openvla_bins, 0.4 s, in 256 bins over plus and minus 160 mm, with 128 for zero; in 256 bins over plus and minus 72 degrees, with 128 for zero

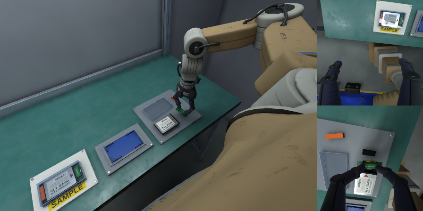R 111 15 674, 0 66 75, 69 55 -48, 22, tips 0 -19 146, 0 20 147. L -340 234 202, 0 67 75, 71 -52 47, 126, tips 0 75 146, 0 -74 147. Base. Camera 578, 0 -66 -75

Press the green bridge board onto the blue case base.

58 154 91 128 131 131 15 128 128 128 128 128 128 128 128 128 128 128 128 255 128 128 128 128 128 128 128 128 128
